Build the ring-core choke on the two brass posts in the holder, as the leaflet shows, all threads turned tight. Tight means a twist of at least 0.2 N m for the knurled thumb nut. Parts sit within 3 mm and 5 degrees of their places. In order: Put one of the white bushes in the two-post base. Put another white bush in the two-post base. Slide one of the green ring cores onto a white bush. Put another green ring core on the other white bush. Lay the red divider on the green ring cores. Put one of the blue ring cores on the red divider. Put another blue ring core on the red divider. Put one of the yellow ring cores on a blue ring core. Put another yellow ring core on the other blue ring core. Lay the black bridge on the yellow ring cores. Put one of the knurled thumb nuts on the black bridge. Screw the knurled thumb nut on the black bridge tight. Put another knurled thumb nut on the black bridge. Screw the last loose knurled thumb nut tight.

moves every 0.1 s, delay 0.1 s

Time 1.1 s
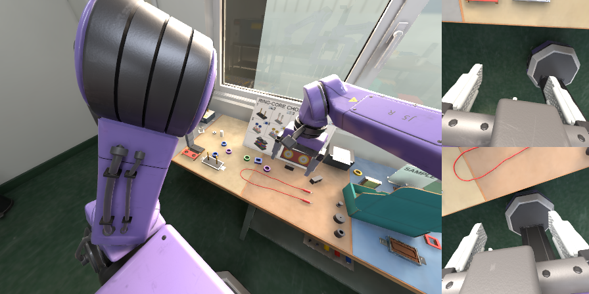C543 R555590326500600500577500436094e582533246 L463594362500600500577500437094e487511286 E539543

hold
L500501499
L500504496498500501500
L499509492494501503500e498500504
L498516486490502506500e495499508
L497523479486504509500e492499512
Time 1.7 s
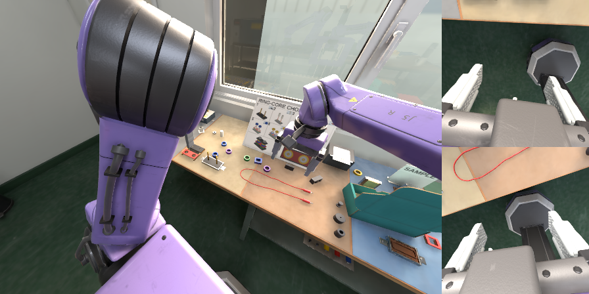C543 R555590326500600500577500437094e582533246 L463595360498600497577499436094e487511286 E539543

L495527473482505513500e491499515
L493530469479508517500e489500518
L491529467478510520500e488501521
L490528468479514523500e486502524
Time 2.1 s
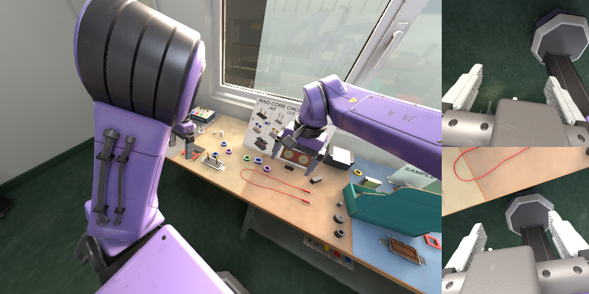C543 R555590326500600500577500437094e582533246 L461604352483596478573497432094e484511290 E539543

L489525473481518525500e484503526
L491522480484522527500e481504528
L494518491490527527500e480505529
L501515504497531525500e478506529
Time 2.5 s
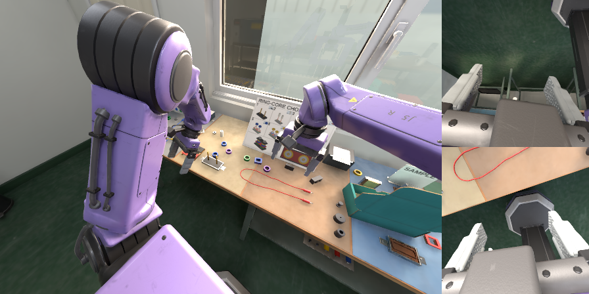C543 R555590326500600500577500437094e582533246 L458612343453581466559500419094e479512298 E539543

L511512517504535521500e477507529
L525510529512538516500e475509529
L543508538521538508500e472511530
L559506541530532498500e466514532
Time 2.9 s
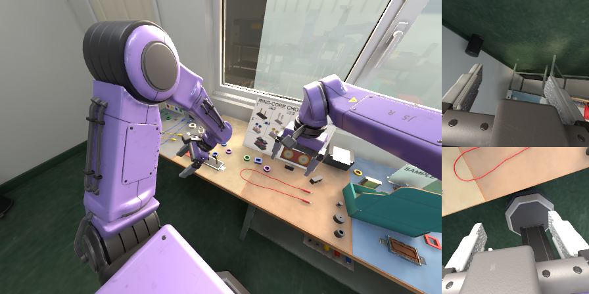C543 R555590326500600500577500437094e582533246 L462616348426567492523514404094e472514308 E539543

L567503538536518486500e461517533
L564500530537502476500e457520533
L555497524535489470500e455523531
L545493520532481467500e456524527
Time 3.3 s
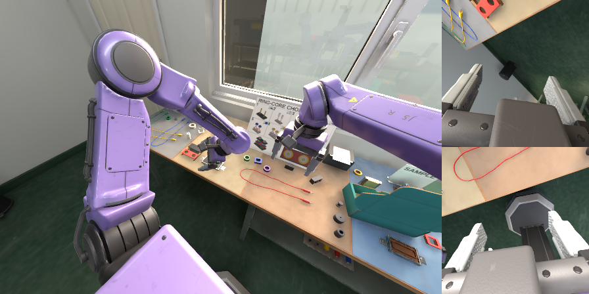C543 R555590326500600500577500437094e582533246 L481617359437572531510547412094e462519318 E539543

L537489519529476466500e458526524
L531486519526474466500e460526520
L526484519524474467500e464525517
L520483518521475470500e468524513
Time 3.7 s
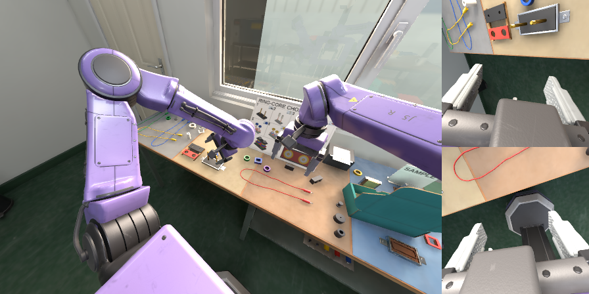C543 R555590326500600500577500437094e582533246 L494614365456580542549560437094e449526326 E539543

L515482517518476473500e472522511
L511483516515479476500e476520508
L508485514512482480500e480517506
L505488511509486484500e485513504
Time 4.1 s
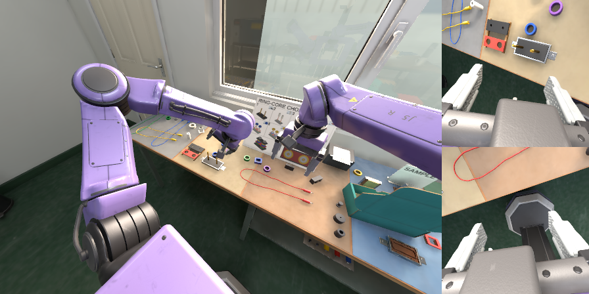C543 R555590326500600500577500437094e582533246 L499609371469582548579551465094e439534330 E539543

L503492508506490489500e490509503
Le494505502
L501498502
hold
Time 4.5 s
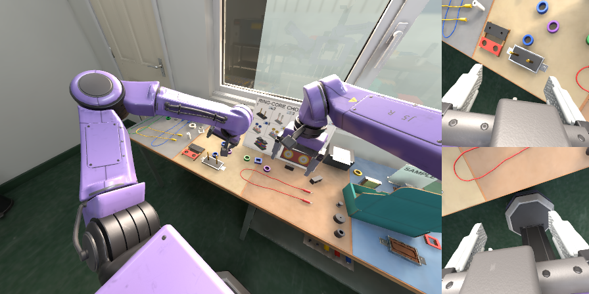C543 R555590326500600500577500437094e582533246 L500606373473582550588542477094e435537331 E539543

hold
hold
E490501
E465503
E431506
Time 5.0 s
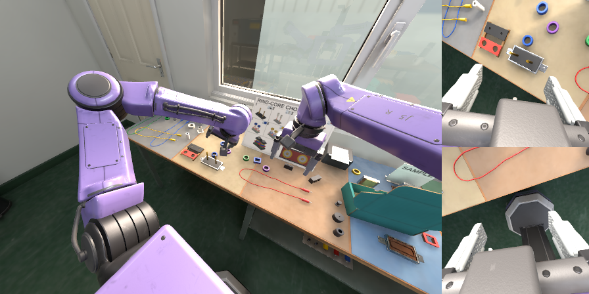C544 R554590327500600500579500438094e581533247 L497606373472582550588542479094e433537330 E538544

E400509
E384511
E387510
E409508
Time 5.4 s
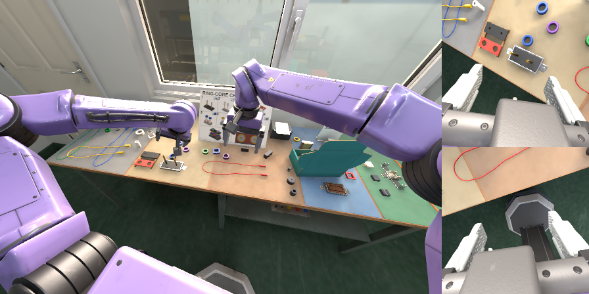C546 R511589340500600500597500474094e568533278 L441605360455582535589542516094e399537295 E515546

E444505
hold
hold
hold
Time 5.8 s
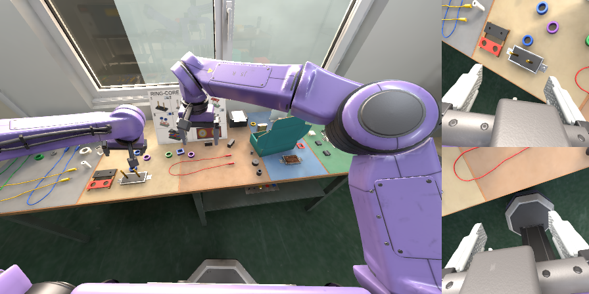C547 R484589340500600500600500499094e554532294 L411605342448582523583542537094e387536269 E500547

hold
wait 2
R510496503500506500500 L511506500498501496493
R522492507500513500493 L524514501496502491478
R538486513500522500500 L541524502493503485500e508506518
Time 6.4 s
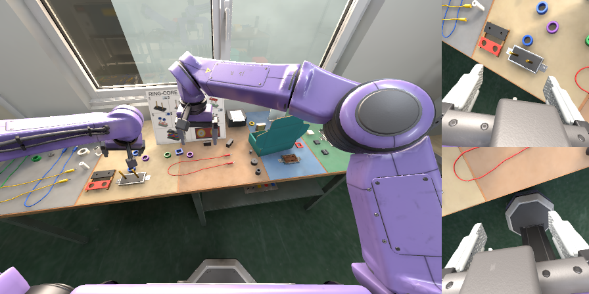C547 R484589340500600500600500498094e554532294 L411605341448583522583542537087e387536268 E500547

R550482517500529500495 L555531503490504481486e510510525
R559480521500534500500 L565536503489505477500e512514529
R563478522500536500495 L569538503488506475486e513517531
R565477522500538500500 L569538503488506474500e513520531
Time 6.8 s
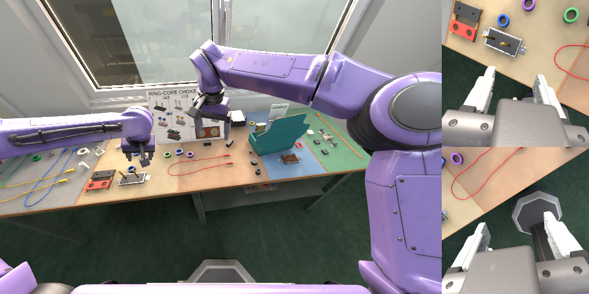C547 R497584344500600500596500471082e563529292 L425614342465592515590529531058e390538275 E500547

R565477522500538500495 L566536503488506475494e513523530
R565477522499538500500 L557530502490505479500e511522526
R565477522499538499495 L544523502493504483500
R565476522499538499500 L528514501496502489500
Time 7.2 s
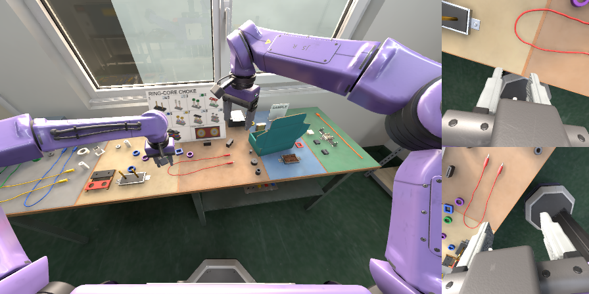C547 R518576352499600500576501435072e574527289 L446625343490599504597509523038e394544285 E500547

R565477522500538499495
R563477521500537499500
R560479520500535500500
R549482517500529500500
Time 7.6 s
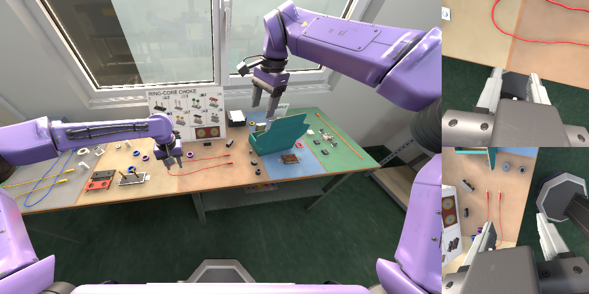C547 R538569359500600500542500409062e580526287 L453629343500600500598500521038e396547288 E500547

R538486513500523500500
R523492508500514499500
R511496503500507499497
R504498501500502499497
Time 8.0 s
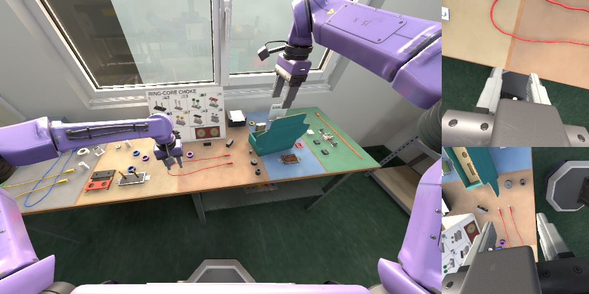C547 R552564363499600500515500401062e581526286 L453629343500600500598500521038e395547288 E500547

L500500500
hold
R500500500
hold
hold
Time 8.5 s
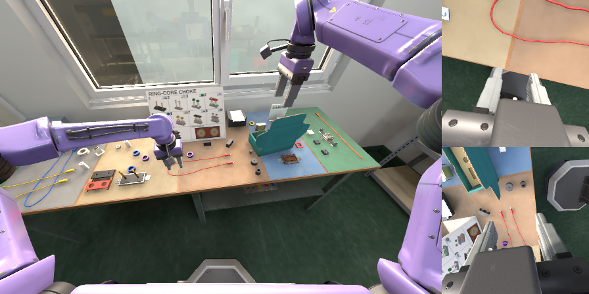C547 R553564364500600499514499401059e581526287 L453629343500600500598500521038e395547288 E500547

B500500502
B500500507
B500500516
B500500526
R498500500 B500500534
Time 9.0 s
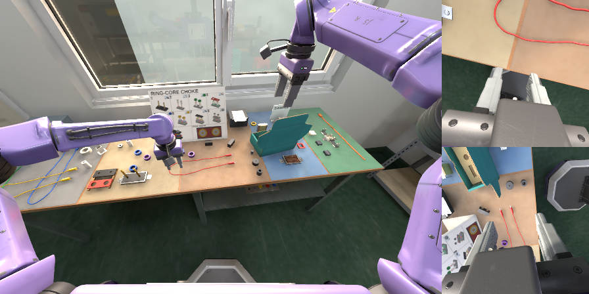C547 R553564364500600500514500401059e581526287 L453629343500600500598500521038e395547288 E500547

L498500499 B500500541
B500500548
R499500500 B500500555
B500500562
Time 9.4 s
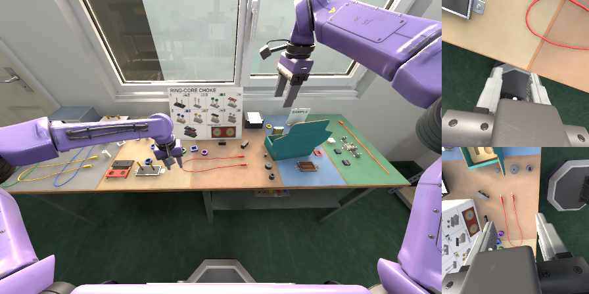C547 R553564364500600499514499401059e581526287 L453629343500600500598500521038e395547288 E500547

R498499500 L499500500 B500500567
B500500572
B500500576
L499500499 B500500579
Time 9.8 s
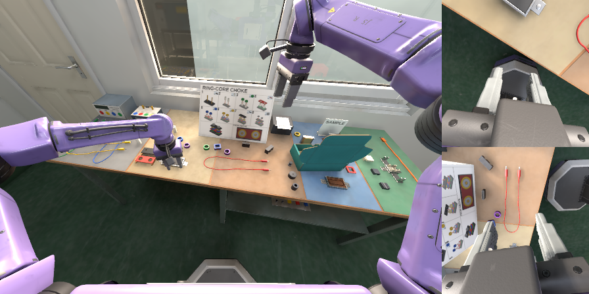C547 R552564364500600499514499401059e581526287 L453629343500600500598500521038e395547287 E500547

B500500582
B500500583
B500500584
B500500584
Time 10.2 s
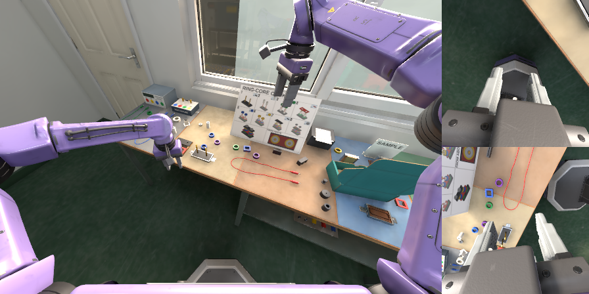C547 R552564364500600499514499401059e580526287 L452629343500600500598500521038e395547287 E500547

B500500583
B500500581
B500500578
B500500574
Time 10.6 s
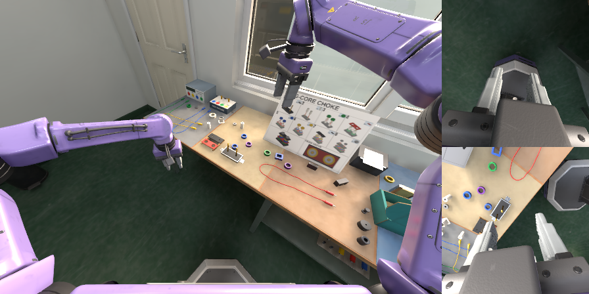C547 R552564364500600499514499401059e581526287 L452629343500600500598500521038e395547287 E500547

B500500570
B500500565
L501499500 B500500558
B500500551
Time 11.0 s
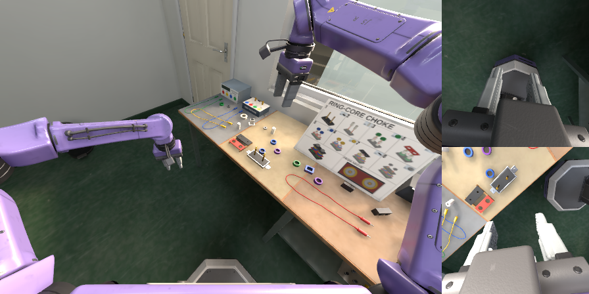C547 R552564364500600499514499401059e581526287 L452629343500600500598500521038e395547287 E500547

B500500545
R502500500 B500500537
L501500500 B500500529
B500500521
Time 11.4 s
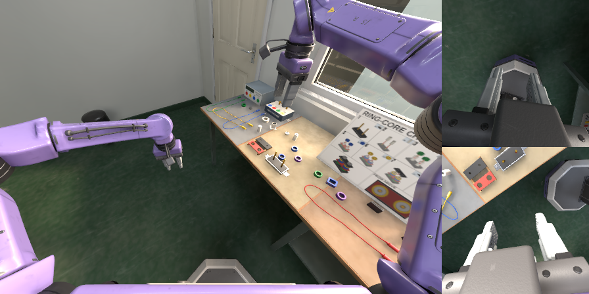C547 R552564364500600499514499401059e581526287 L453629343500600500598500521038e395547287 E500547

R502500499 B500500513
R502500499 L502500500 B501500504
B507500500
B516500499
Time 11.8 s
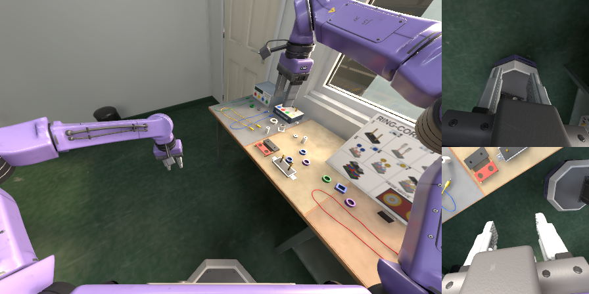C547 R553564364500600499514499401059e581526287 L453629343500600501598500521038e396547288 E500547

B526500499
B536500499
B545500500
L500501502 B552500500
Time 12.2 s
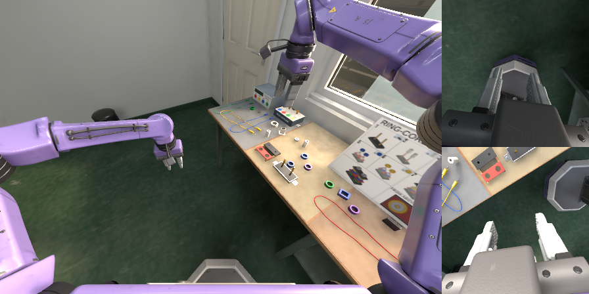C547 R553564364500600500514500401059e581526287 L453629343500600501598500521038e396547288 E500547

B558500500
B563500499
B567500499
B569500500
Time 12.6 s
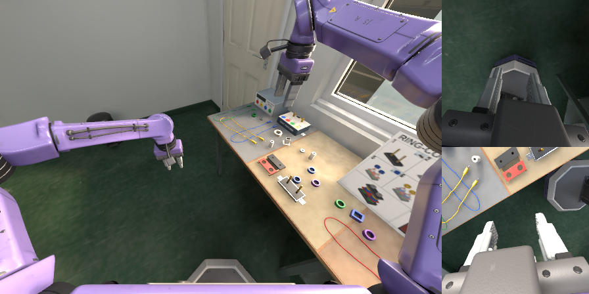C547 R553564364500600500514500401059e581526287 L453629343500600501598500521038e396547288 E500547

B570500500
B568500500
B565500500
B560500500
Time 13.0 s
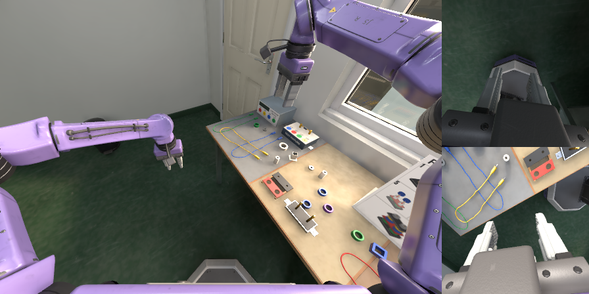C547 R553564363500600499514499401059e581526286 L453629343500600500598500521038e396547287 E500547

B555500499
B548500499
B540500500
B530500500
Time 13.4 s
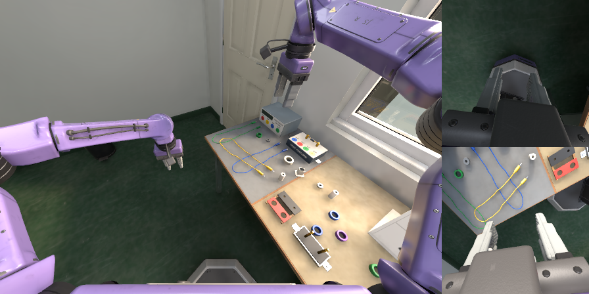C547 R553564363500600499514499401059e581526286 L453629343500600500598500521038e396547287 E500547

B521500500
B511500500
B503500497
B499500489
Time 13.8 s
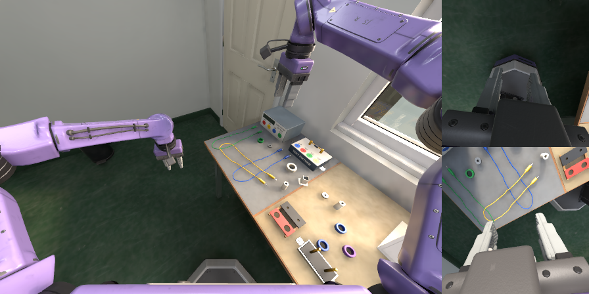C547 R553564363500600499514499401059e581526286 L453629343500600500598500521038e396547287 E500547

B499500477
R502500500 B500500465
R503501501 L502500501 B500500454
L502500501 B500500445
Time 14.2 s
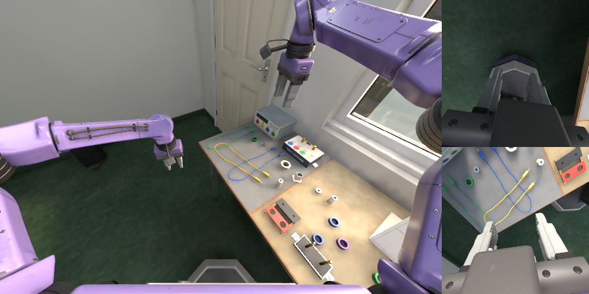C547 R553564364500600500514500401059e581526287 L453629343500600501598500521038e396547288 E500547

R502500499 L502499500500501500500 B500500437
R501499498501501500500 B500500431
R501500499 B500500426
B500500422
